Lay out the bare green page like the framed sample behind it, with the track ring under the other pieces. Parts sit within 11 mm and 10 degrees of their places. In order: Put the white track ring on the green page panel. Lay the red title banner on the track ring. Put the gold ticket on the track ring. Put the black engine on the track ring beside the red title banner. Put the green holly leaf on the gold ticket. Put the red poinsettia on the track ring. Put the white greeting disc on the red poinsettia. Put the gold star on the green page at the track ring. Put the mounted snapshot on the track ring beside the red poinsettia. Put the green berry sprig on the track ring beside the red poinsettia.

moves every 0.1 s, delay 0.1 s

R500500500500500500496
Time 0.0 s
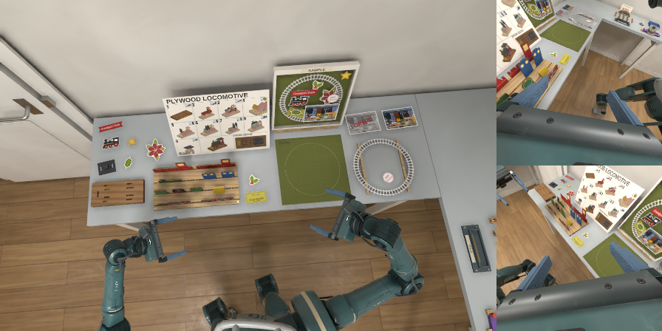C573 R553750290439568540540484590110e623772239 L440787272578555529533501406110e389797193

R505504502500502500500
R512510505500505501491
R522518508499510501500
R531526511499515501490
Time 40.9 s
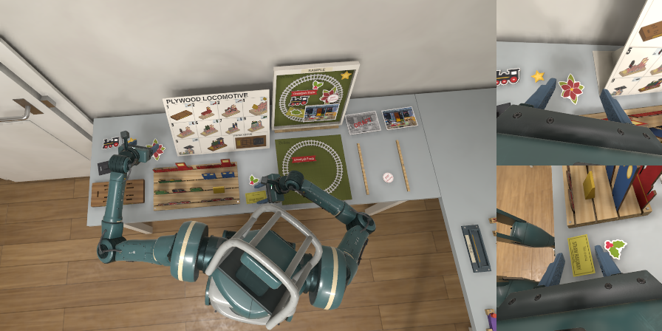C573 R506839318438578490484500599058e603808284 L389814367512577563599498484084e379793260

L444504516499488501500e494483513
L444505516499488501500
L446508516500489501500
L447513515500490501500
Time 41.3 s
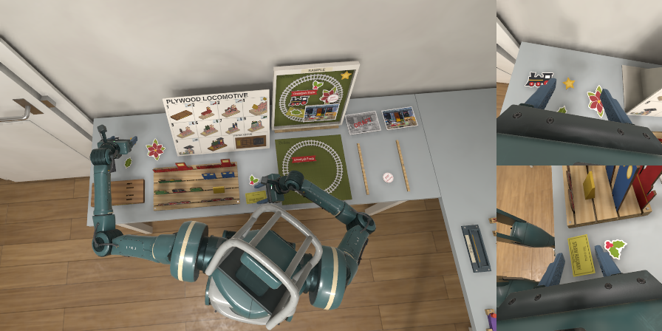C573 R506839318438578490484500599058e603808284 L365815374500577563600498501084e377787266

L450520514500490501500
L457526511500490501500
L470532507500492501500
L483534504500494501500
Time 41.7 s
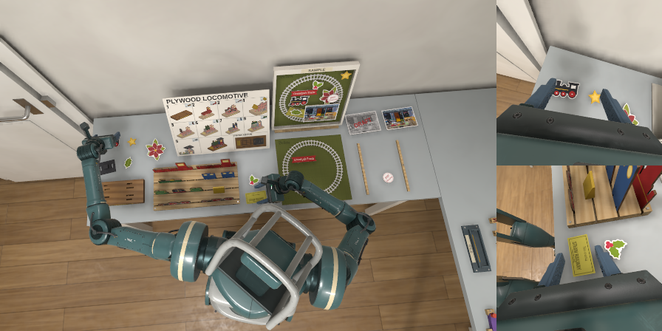C573 R506839318438578490484500599058e603808284 L345823379491577563599499516084e377781275

L492532502499495501500
L495525502499496501500
L497517501500497500500
L499511500
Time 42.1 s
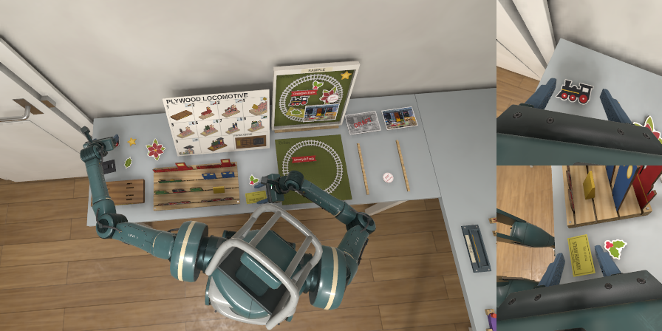C573 R506839318438578490484500599058e603808284 L339835380485578561597500523084e380787279

L500505500
L499502500
hold
hold
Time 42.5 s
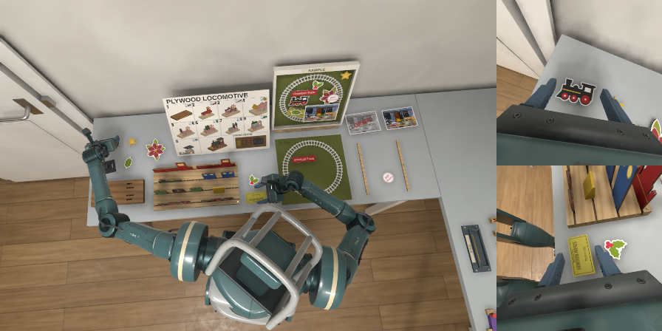C573 R506839318438578490484500599058e603808284 L339838380485578561597500525084e381788280

hold
R496504499
R492508498
R492513498
R495515499
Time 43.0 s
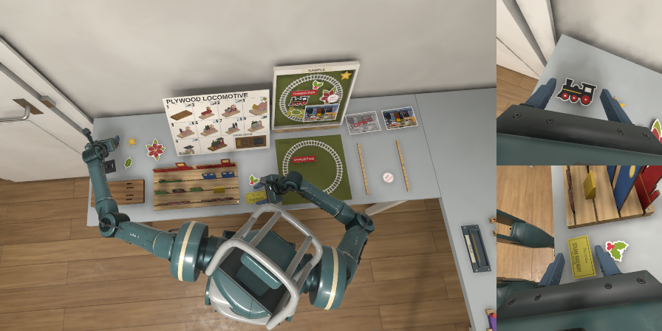C573 R505840318438578490484500599058e602809284 L339838380485578561597500525084e381788280

R498514499
R499511500
R500508500
R500505500
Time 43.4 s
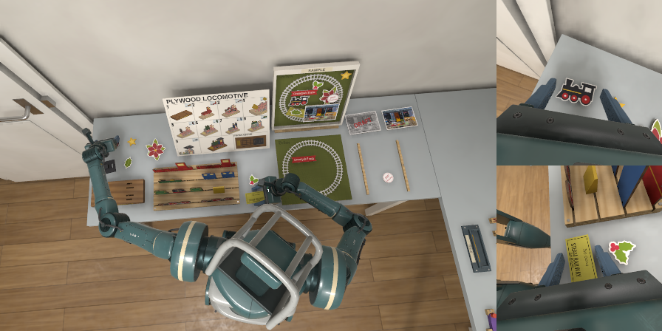C573 R503846317438578490484500599058e601811283 L339838380485578561597500525084e381788280

hold
hold
R500500500500500500494
hold
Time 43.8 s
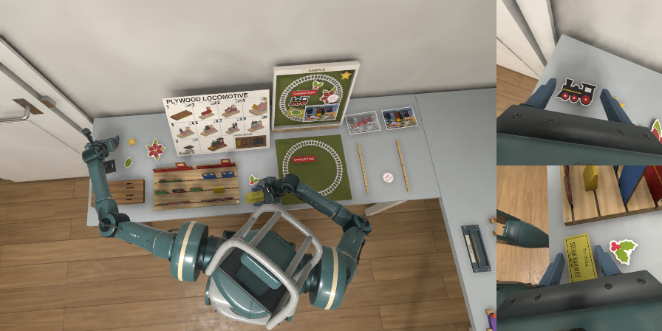C573 R503847317438578490484500599058e601811282 L339838380485578561597500525084e381788280

R500500500500500500494
hold
R500500500500500500494
hold
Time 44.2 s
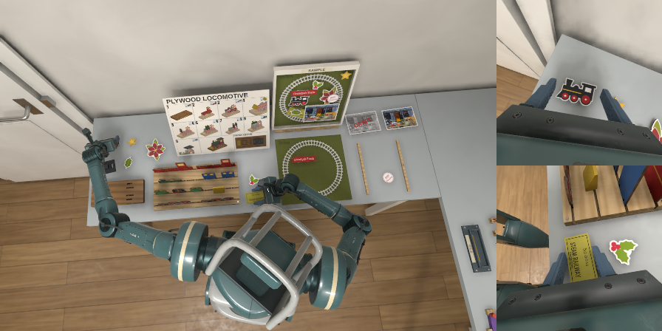C573 R503847317438578490484500599048e601811282 L339838380485578561597500525084e381788280

hold
hold
R501492500500501500500
R504482501
R513472505500504500500
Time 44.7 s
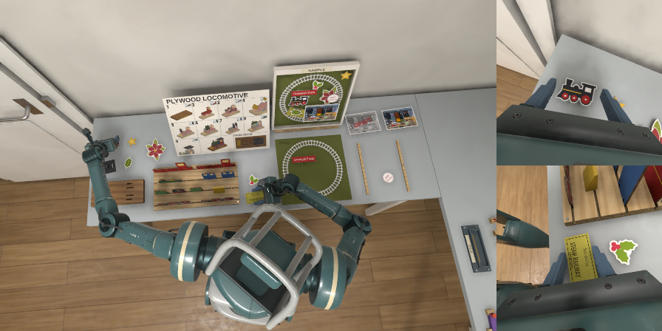C573 R503846317438577490484500599047e601811283 L339838380485578561597500525084e381788280

R525467509500507500500
R538475512500509500500
R548486515500510500500
R552496516499511500500
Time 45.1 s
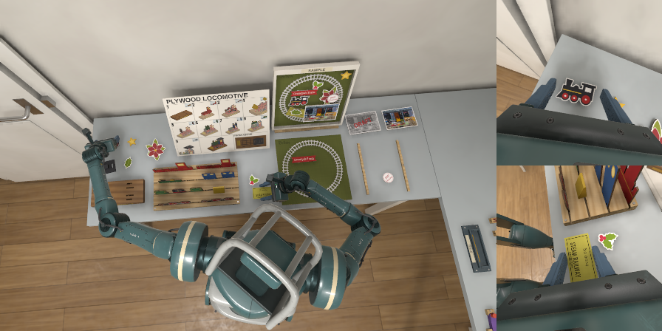C573 R513835321437578496493499600047e609805281 L339838380485578561597500524084e381788280

R553499517499512500500
R551501516500512500500
R549501515500511500500
R543504513500509500500
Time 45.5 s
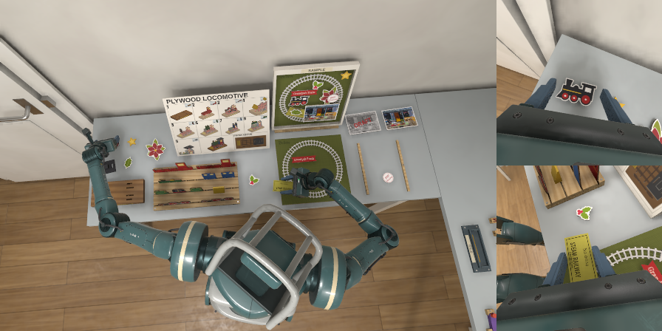C573 R535834328437578506510500599047e621799270 L339838380485578561597500524084e381788280

R536508512500507500500
R528512509500505500500
R521511507500504500500
R513509504
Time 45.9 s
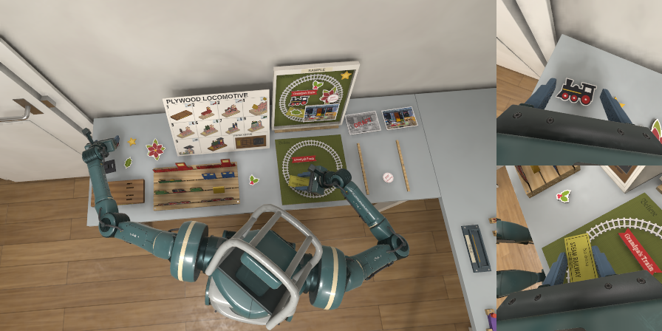C573 R550837333438577513521500598047e626796263 L339838380485578561597500524084e381788280

R508506503500502499500
R504503501
hold
R500501500
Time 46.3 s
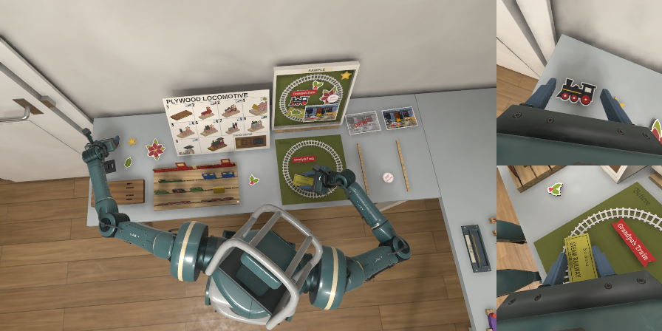C573 R554839334439578515524500597047e627796262 L339838380485578561597500525084e381788280

hold
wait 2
R500503500
R499507501
R499510501
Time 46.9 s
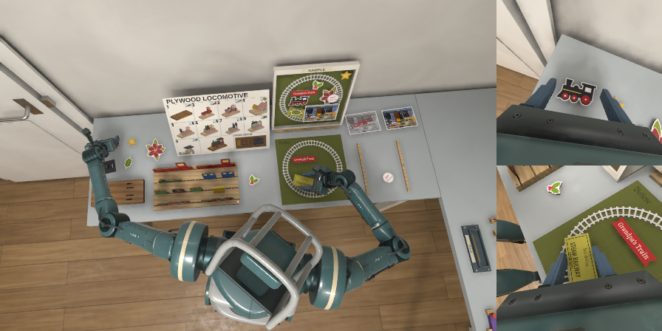C573 R554840334439578515524500597047e627796262 L339838380485578561597500525084e381788280

R500511500
R500509499
R500507500
R500504501
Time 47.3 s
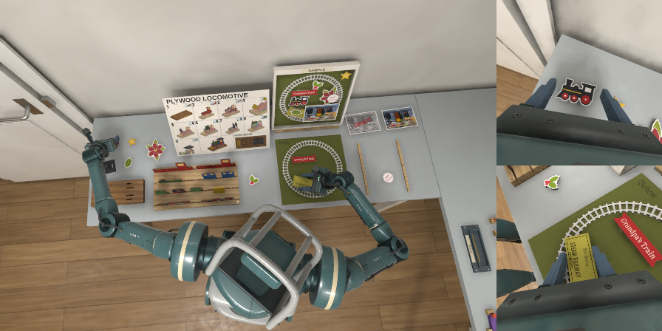C573 R554845334439578515524500597047e626798261 L339838380485578561597500525084e381788280

R500503500500500500510
R500501500500500500508
hold
hold
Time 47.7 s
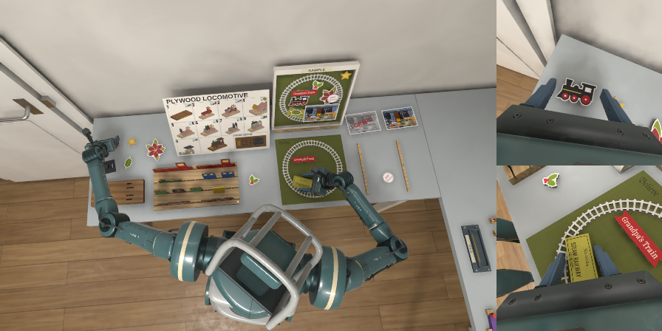C573 R554846334439578515524500597055e626798261 L339838380485578561597500525084e381788280

R500500500
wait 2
Le502504500
L501500500e505510501
Le507514502
Le508514503
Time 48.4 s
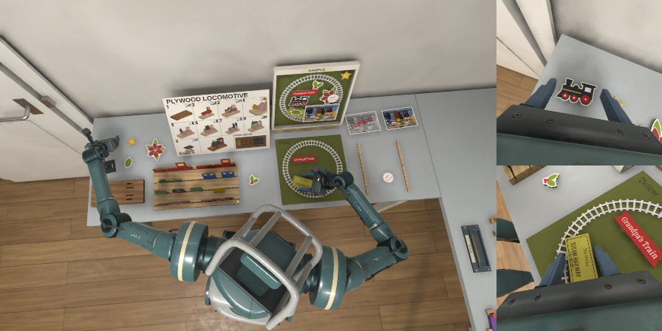C573 R554846334439578515524500597055e626798261 L339838380485578561597500524084e381790280

hold
hold
L499500500
hold
hold
